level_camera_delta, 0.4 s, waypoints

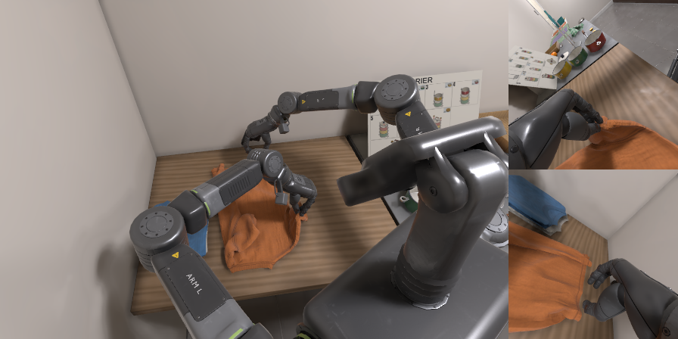R -20 673 791, -6 100 1, -99 -6 11, 30, tips 15 24 124, 24 69 125, 6 69 125, -10 41 65, -21 39 59. L 107 686 534, -2 100 0, -98 -2 -18, 0, tips 14 -39 125, 25 -47 125, 6 -51 126, -10 -43 56, -22 -42 51. Base. Camera 764, -3 69 72, 100 4 0

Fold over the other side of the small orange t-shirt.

R500500500500500500499t500500500i500500500m500500500r500500500l501500500 L455482492498500509500t503475489i496510495m500512494r500500501l501501500 B500500500
